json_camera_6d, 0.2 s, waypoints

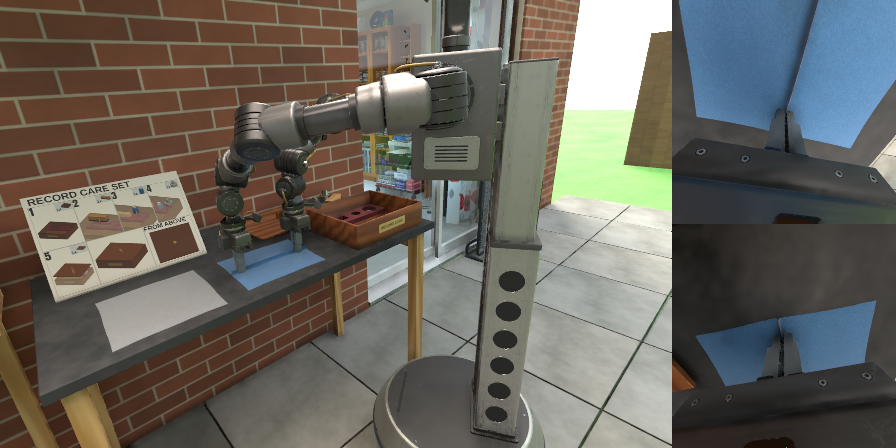R -126 79 1187, 6 94 35, 64 23 -74, 3. L -282 131 1076, 6 94 35, 63 23 -74, 2. Base. Camera 491, -7 -94 -35
{"right": {"position": [-0.126, 0.079, 1.187], "rotation": [0.769, -0.265, 0.582, 0.636, 0.230, -0.737], "gripper": 0.003}, "left": {"position": [-0.282, 0.131, 1.076], "rotation": [0.771, -0.263, 0.580, 0.634, 0.233, -0.738], "gripper": 0.002}, "base": [0.000, 0.000, 0.000]}

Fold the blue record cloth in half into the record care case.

{"right": {"position": [-0.126, 0.081, 1.189], "rotation": [0.769, -0.266, 0.581, 0.636, 0.229, -0.737], "gripper": 0.005}, "left": {"position": [-0.282, 0.135, 1.077], "rotation": [0.771, -0.266, 0.578, 0.634, 0.232, -0.738], "gripper": 0.000}, "base": [0.000, 0.000, 0.000]}
